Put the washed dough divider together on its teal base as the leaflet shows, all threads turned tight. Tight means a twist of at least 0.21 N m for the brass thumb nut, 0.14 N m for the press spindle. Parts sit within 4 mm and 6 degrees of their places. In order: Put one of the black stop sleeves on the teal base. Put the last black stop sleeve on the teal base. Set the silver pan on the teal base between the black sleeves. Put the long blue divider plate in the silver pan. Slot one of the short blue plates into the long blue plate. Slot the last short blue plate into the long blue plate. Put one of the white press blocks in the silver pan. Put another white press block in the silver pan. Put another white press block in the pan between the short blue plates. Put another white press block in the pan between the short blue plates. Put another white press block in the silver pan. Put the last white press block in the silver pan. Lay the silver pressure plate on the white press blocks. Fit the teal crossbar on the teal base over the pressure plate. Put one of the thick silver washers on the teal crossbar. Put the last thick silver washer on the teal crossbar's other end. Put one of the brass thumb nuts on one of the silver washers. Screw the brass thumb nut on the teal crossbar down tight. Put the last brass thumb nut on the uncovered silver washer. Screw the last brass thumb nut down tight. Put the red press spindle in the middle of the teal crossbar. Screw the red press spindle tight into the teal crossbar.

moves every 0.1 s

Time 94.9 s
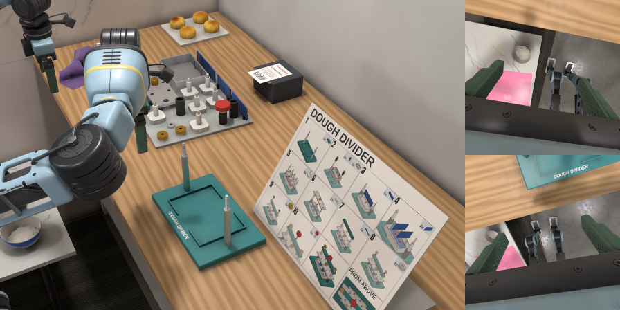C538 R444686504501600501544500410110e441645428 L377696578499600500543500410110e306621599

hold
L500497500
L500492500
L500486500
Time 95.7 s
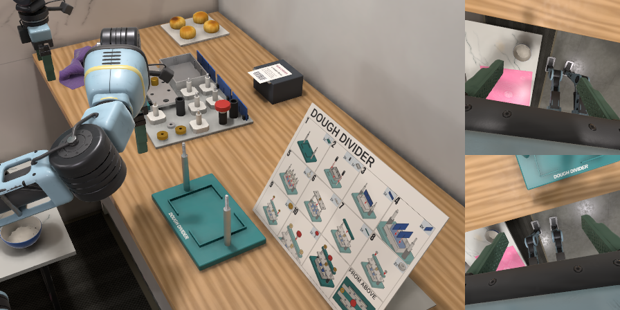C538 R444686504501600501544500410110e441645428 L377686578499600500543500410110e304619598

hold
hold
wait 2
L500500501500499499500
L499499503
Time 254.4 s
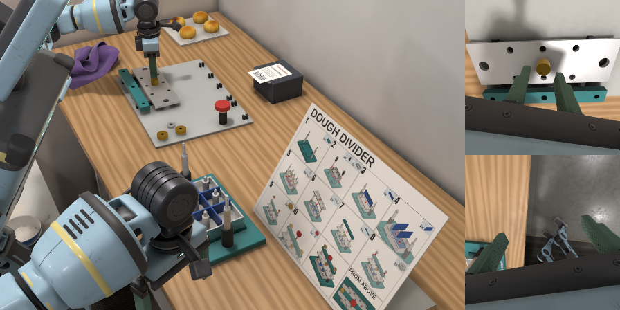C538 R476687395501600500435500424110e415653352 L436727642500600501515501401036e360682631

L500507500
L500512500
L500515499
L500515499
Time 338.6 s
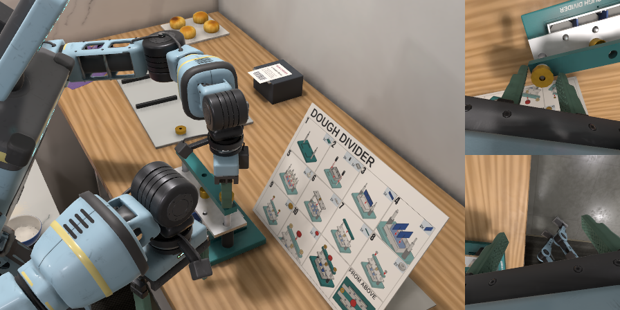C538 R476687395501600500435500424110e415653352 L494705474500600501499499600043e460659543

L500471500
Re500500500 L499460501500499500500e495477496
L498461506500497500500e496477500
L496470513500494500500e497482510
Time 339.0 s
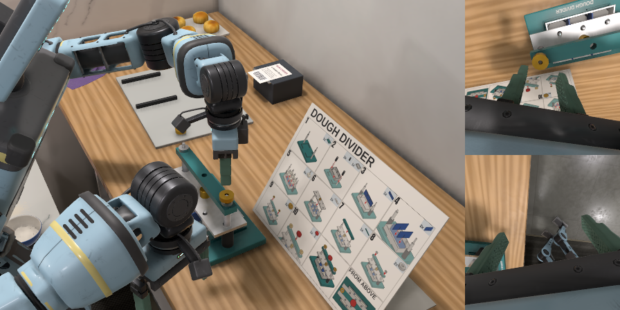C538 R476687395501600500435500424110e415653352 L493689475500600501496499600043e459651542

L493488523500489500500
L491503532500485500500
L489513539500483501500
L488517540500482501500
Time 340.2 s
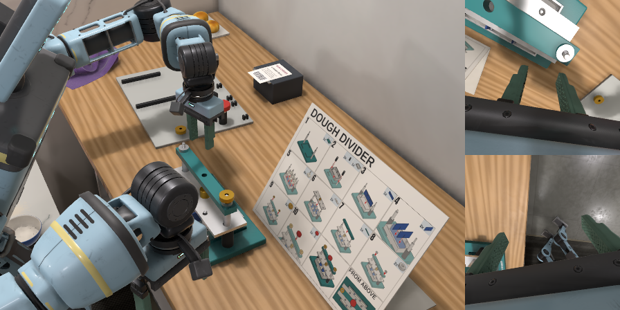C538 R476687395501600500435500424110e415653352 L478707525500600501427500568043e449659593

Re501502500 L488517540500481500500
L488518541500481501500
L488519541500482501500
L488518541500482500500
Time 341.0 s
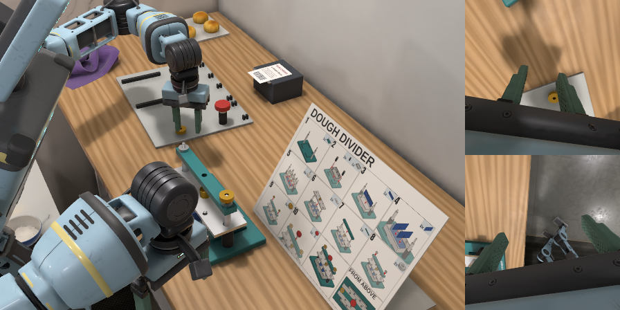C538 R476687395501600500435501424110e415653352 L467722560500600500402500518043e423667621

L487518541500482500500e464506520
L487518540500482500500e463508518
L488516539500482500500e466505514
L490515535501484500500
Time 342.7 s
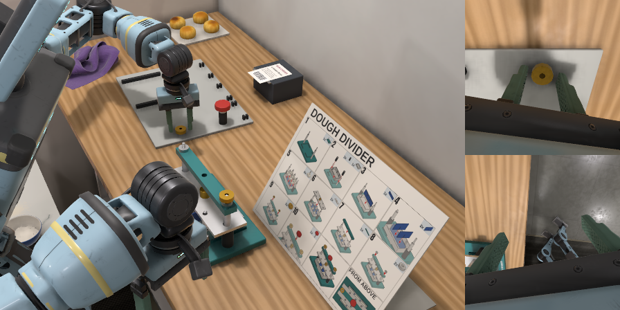C538 R476687395501600500435500424110e415653352 L460739583500600500402500482043e400672631

L500509500
L500505500
L500502500
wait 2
L500500500500499500460
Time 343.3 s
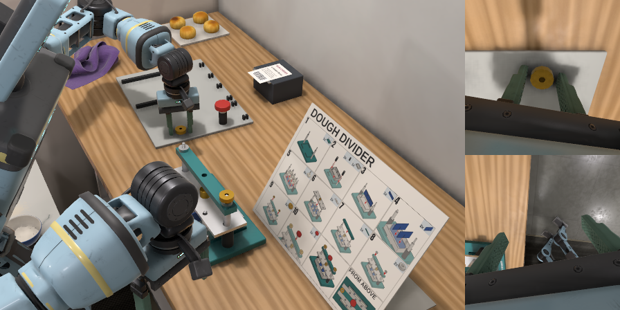C538 R476687395501600500435500424110e415653352 L460741583500600500402500482043e400673631

L500500500500499500460
L500500500500500500460
L500500500500500501469
hold
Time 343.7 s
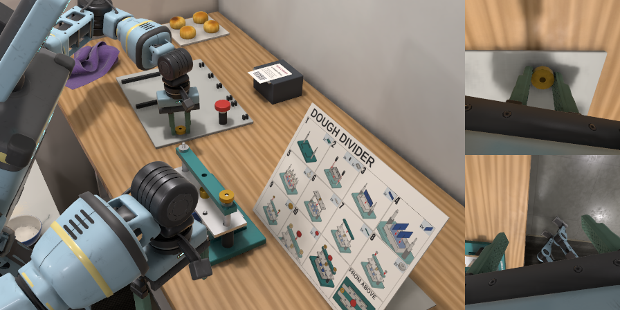C538 R476687395501600500435500424110e415653352 L460741583499600500402499481030e401673631

L500500500500500500500
L500497499
L500493499
L501487494500498500500
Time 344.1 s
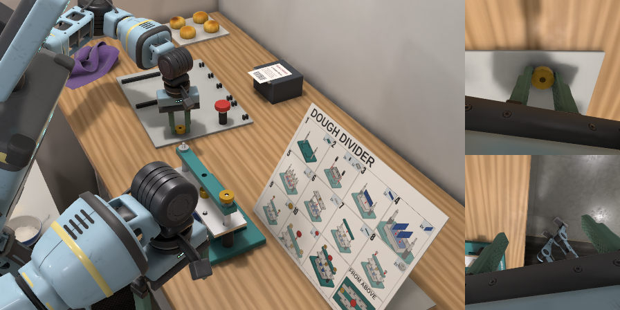C538 R476687395501600500435500424110e415653352 L460740583499600500402499481030e401672631

L502480487500494500500
L503475478500490500500
L504475470500485500500
L505475465500483500500
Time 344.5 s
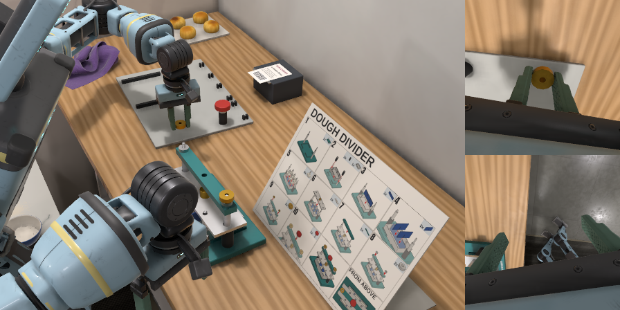C538 R476687395501600500435500424110e415653352 L461730574500600500406500467030e407671629

L504476464500482500500e530490487
L504476464500482500500
L505476464500482500500
L505476463499482500500
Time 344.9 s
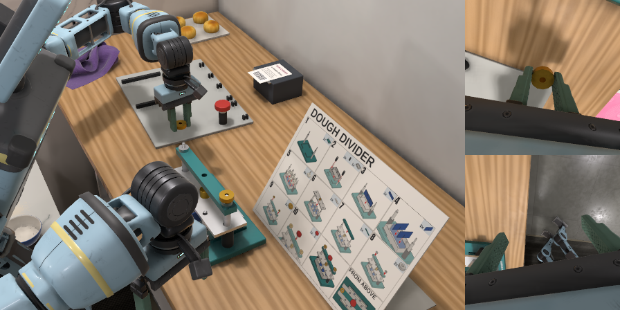C538 R476687395501600500435500424110e415654352 L463720559500600501418501443030e420667622

L505477464499482500500
L505477464500482500500
L505476464500482501500e529485475
L504476463499482501500e527483474
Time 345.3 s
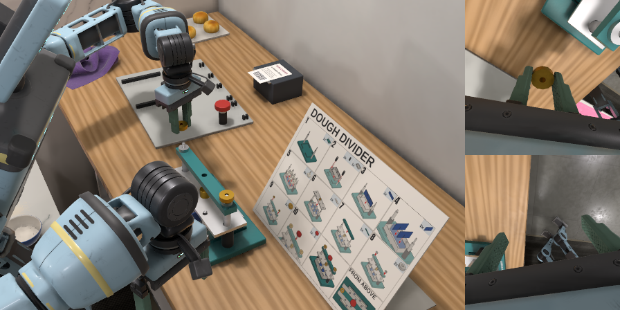C538 R476687395501600500435500424110e415654352 L465710543499600501436500423030e433662613

L505476463500482500500e525483472
L505478464500482500500e523483471
L505478465500482500500e520482471
L504485469500484500500
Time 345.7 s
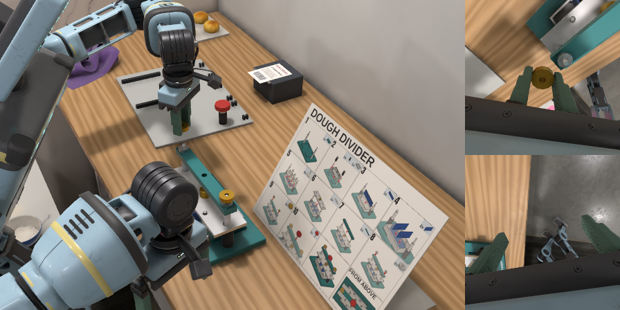C538 R476687395501600500435500424110e415653352 L467700528499600501459501409030e443654600

L503496475500488500500
L502505484499492499500
L501511493
L500510499
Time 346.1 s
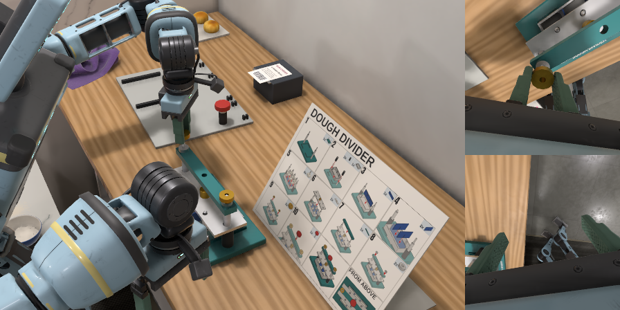C538 R476687395501600500435500424110e415653352 L468700520500600501471501404030e447653594

L500505500500500500500
hold
hold
hold
L499501500
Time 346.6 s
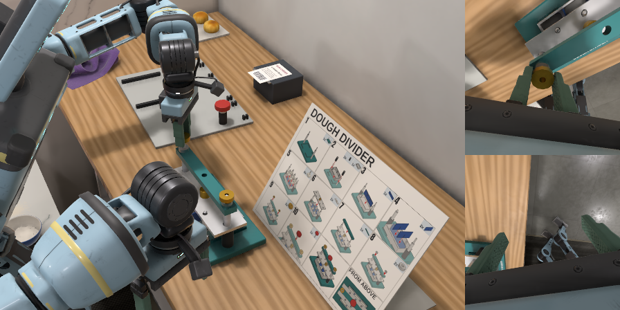C538 R476687395501600500435500424110e415653352 L468702520500600501471501404030e447654594

L499503500
L500504500
L500505500
L500506500
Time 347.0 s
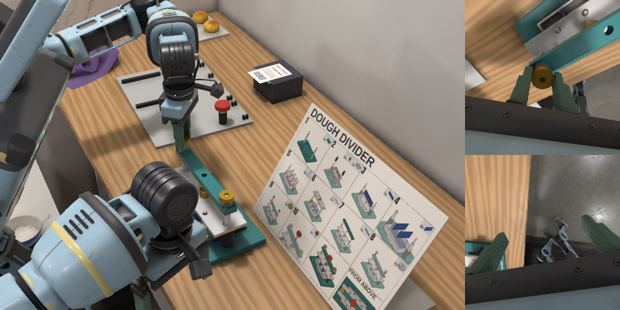C538 R476687395501600500435500424110e415653352 L468704520500600501471501404030e447655594

L500506500
L500504500
L500502500
L500502500
hold
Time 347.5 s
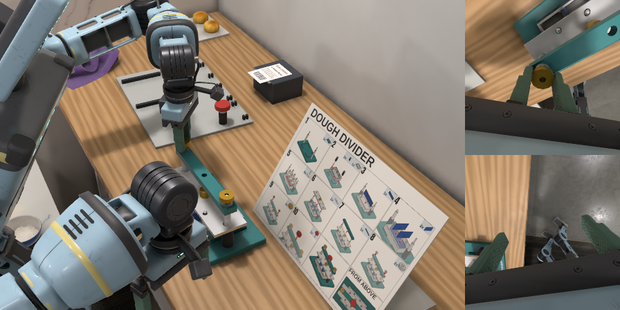C538 R476687395501600500435500424110e415653352 L468705520500600501471501404030e447656594

hold
L500502500500522500500
L500502500500544500500e501504500
L500501500500552500500
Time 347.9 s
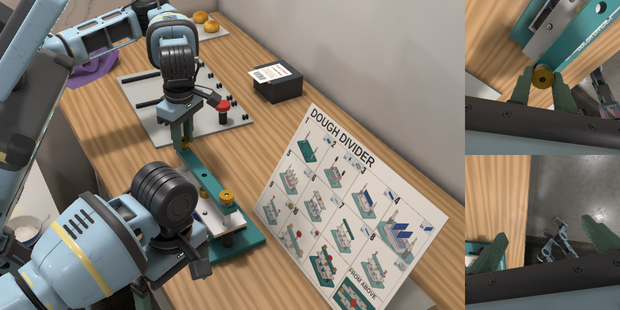C538 R476687395501600500435500424110e415653352 L468705520500600501435501424029e447656594

L500501500500554500500
L500501500500554500500e501506500
L500501500500554500500
L500501500500553500500
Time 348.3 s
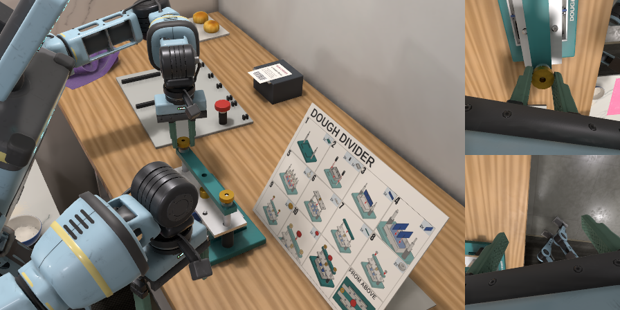C538 R476687395501600500435500424110e415653352 L468706520500600501400500493029e448659594

L500500500500554500500e501503499
L500500500500554500500
L500501500500553500500
L500501500500553500500
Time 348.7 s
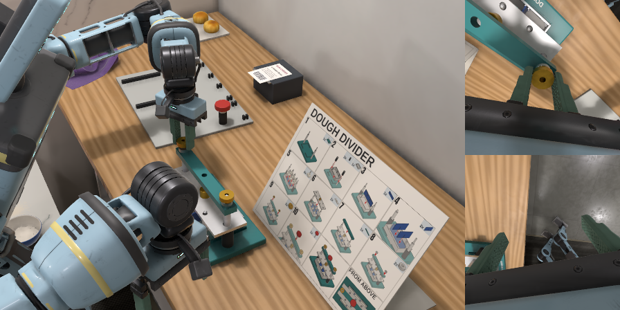C538 R476687395501600500435500424110e415654352 L468706520500600501425499566029e448661594

L500501499500553500500e501503499
L500501499500553500500
L500501499500553500500
L500501500500553500500
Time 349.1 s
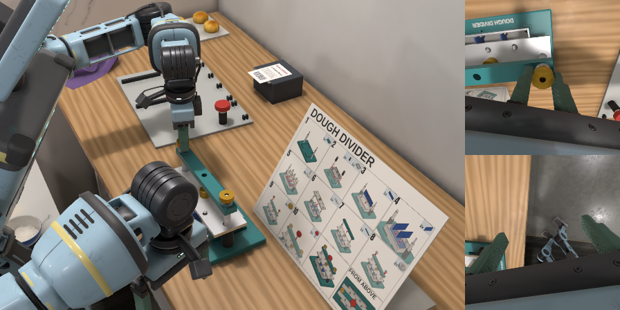C538 R476687395501600500435500424110e415653352 L468706520500600501495499600029e449663594

L500501500500554500500e500503501
L499501500500553500500
L499501500500553500500
L499501500500553500500
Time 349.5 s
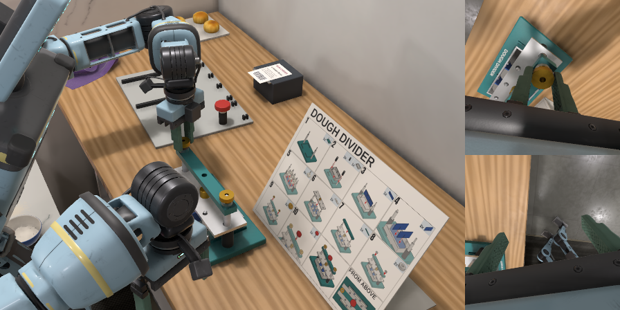C538 R476687395501600500435500424110e415654352 L468706520500600501568499574029e449665593

L499501500500549500500e500501500
L499501500500531500500
L499501500500512500500
hold
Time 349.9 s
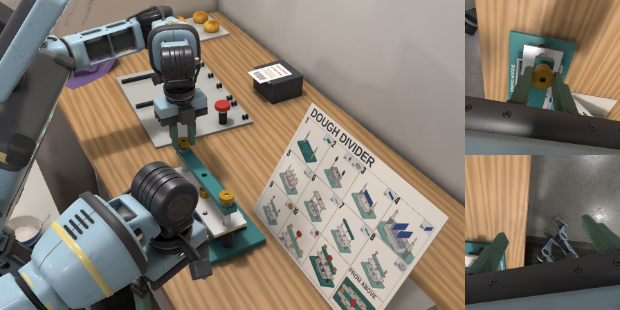C538 R476687395501600500435500424110e415653352 L468706520500600501590499543029e449665593

hold
L499501500500499500510
hold
L500500500
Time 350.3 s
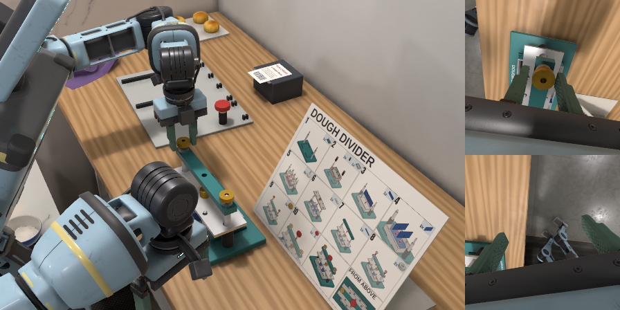C538 R476687395501600500435500424110e415653352 L468706520500600501590500543039e449666593

hold
L501500500500496500500
L500500500500478500500
L500500500500459500500
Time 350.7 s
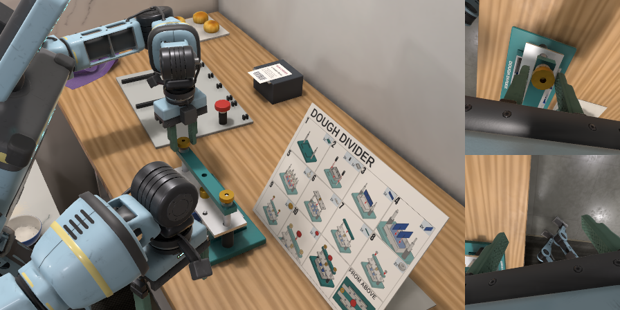C538 R476687395501600500435500424110e415653352 L468706520500600501578499562039e449665593

L500499500500449500500
L500499500500448500500e499494501
L500500500500448500500
L500500501500447500500
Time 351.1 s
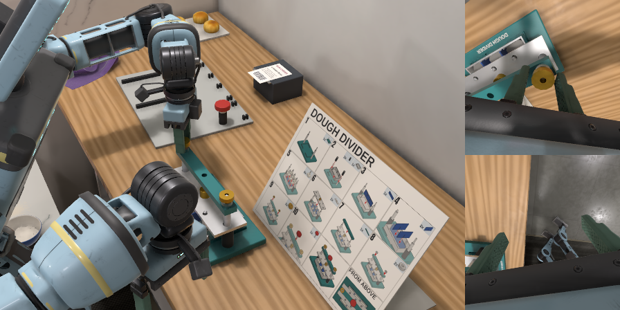C538 R476687395501600500435500424110e415653352 L468706520500600501512499599039e449664593

L500500500500448500500e499495501
L500500500500447500500
L500500500500447500500
L500499500500448500500e499493500
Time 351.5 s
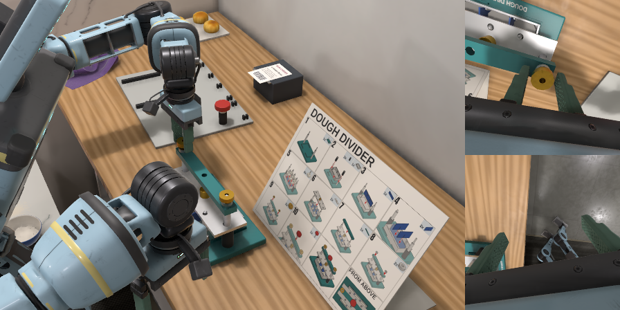C538 R476687395501600500435500424110e415654352 L468706520500600501438499579039e449662594

L500499500500448500500
L500500500500447500500
L500500500500447500500
L500500500500447500500e499494500
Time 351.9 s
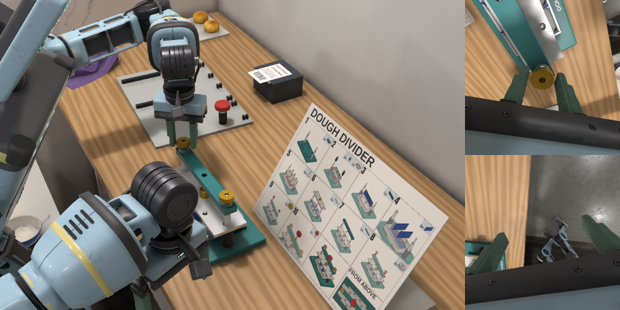C538 R476687395501600500435500424110e415654352 L468706520500600501401500512039e448660594

L500500500500448501500
L500500500500448501500
L500500500500447500500e499493500
L500499499500448500500
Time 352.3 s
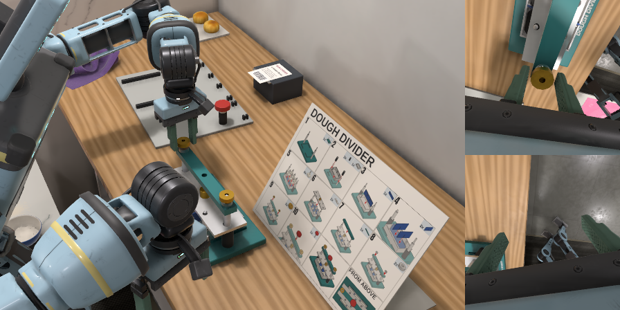C538 R476687395501600500435500424110e415653352 L468706520500600501421500438039e448658594

L500499500500447500500
L500500500500447500500e499495499
L500500500500448500500
L500500500500447500500e498491500
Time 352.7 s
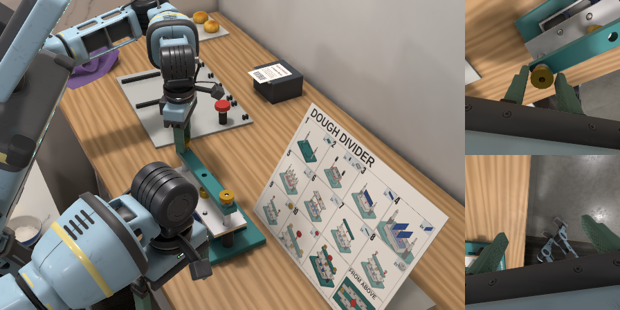C538 R476687395501600500435500424110e415654352 L468705520500600501488501401039e447656594

L500500500500447500500
L500500500500447500500
L500501500500448501500
L500499500499448500500e498494500
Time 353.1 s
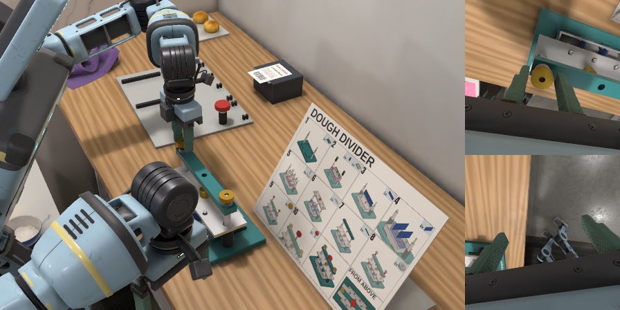C538 R476687395501600500435500424110e415653352 L468706520499600501562501421039e447653594

L500499500500448500500
L500499500500451500500e498491499
L500500500500469500500
L500500500
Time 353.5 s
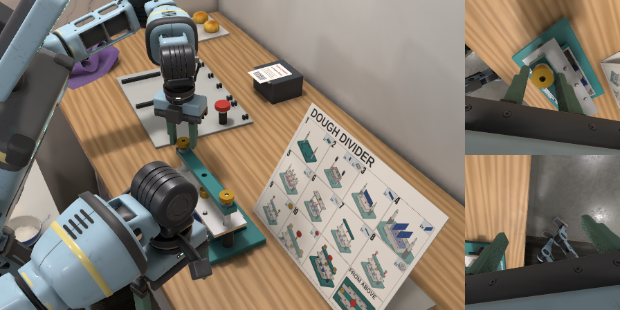C538 R476687395501600500435500424110e415653352 L468705520500600501594500467039e446650594

hold
hold
L500500500500500500461
hold
hold
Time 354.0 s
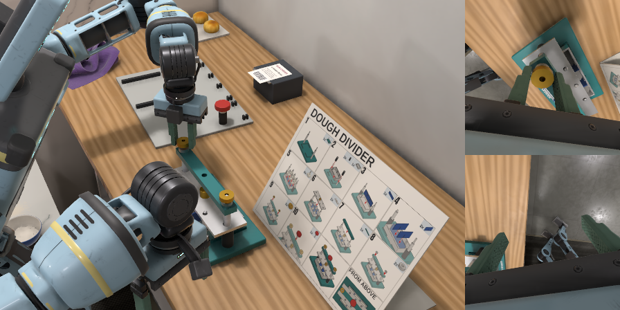C538 R476687395501600500435500424110e415653352 L468705520500600501594501467029e446650594

hold
L500500500500504500500
L500500500500522500500
L500500500500541500500
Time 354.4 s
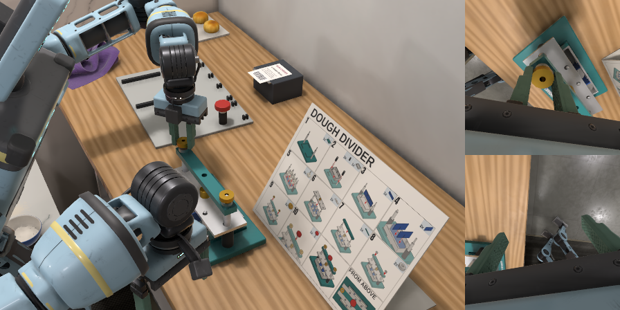C538 R476687395501600500435500424110e415653352 L468705520500600501589501454029e446651594

L500500500500550500500e501505501
L500501500500552500500
L500501500500552500500
L500501500499552500500
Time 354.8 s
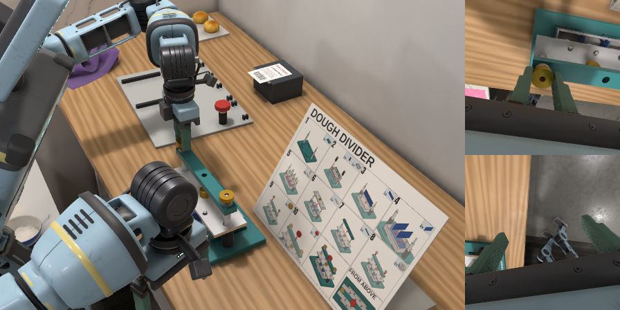C538 R476687395501600500435500424110e415653352 L468705520500600501533501406029e447653594

L500501500500553500500e501506501
L500501500500553500500
L500501500500553500500
L500501500500552500500e502505499
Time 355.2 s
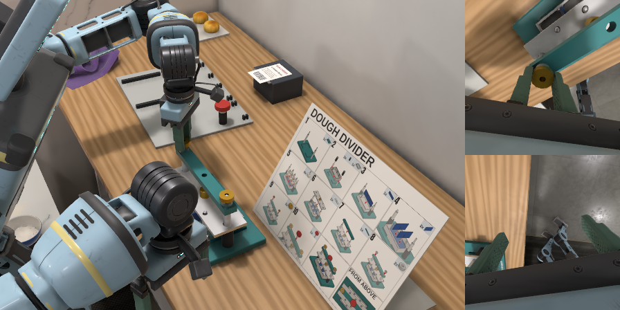C538 R476687395501600500435500424110e415653352 L468705520500600501457501410029e448656594

L500501499500552500500
L500501499500552500500
L500501499500553500500e501504500
L500501499500553500500
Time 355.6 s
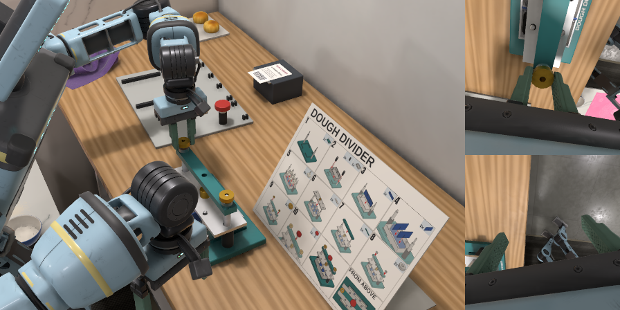C538 R476687395501600500435500424110e415654352 L468705520500600501406500466029e448658594

L500501499500553500500
L500501499500552500500e501505500
L500501499500552501500
L499501499500553500500
